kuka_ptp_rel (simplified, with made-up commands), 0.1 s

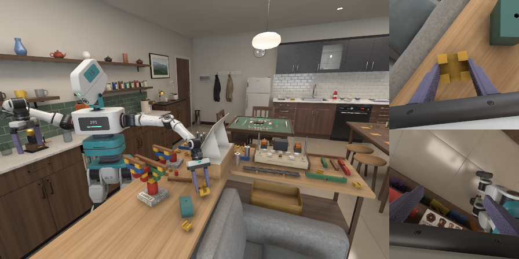R joints 141 57 -116 113 -59 97 142, 370 -270 285, 0 0 -100, -100 0 0, 128. L joints 97 69 -124 43 -62 50 -13, 515 724 48, 38 14 -91, 34 -94 0, 57. Torso joints 402. Base. Camera 1421 661 660, -96 3 -28, 4 100 -3

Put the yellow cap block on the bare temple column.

L: PTP_REL {A1 3.87, A2 0.70, A3 0.53, A4 0.51, A5 -2.48, A6 3.46, A7 -0.50}
L: GRIP(44.8)
